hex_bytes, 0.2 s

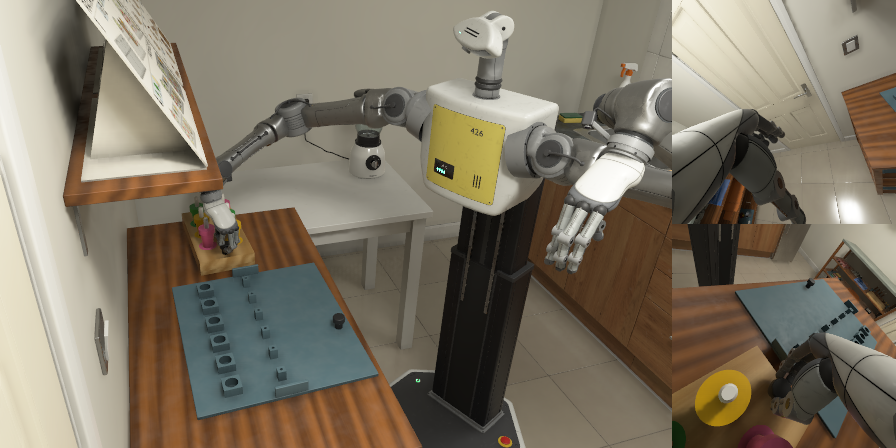R -319 954 1547, -16 97 19, 66 25 -71, 27, tips 15 29 134, 25 72 135, 6 71 135, -11 43 65. L 385 474 786, 0 100 0, 73 0 68, 104, tips 9 10 133, 25 -112 135, 7 -113 135, -11 -113 131. Base. Camera 1901, 1 49 87, 100 -2 0

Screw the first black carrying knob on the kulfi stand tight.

7FC7F1808802945D0BE3D80080080080080080080080080080080D7F0800800800800800800000800800800800800800800800800800800800800800800
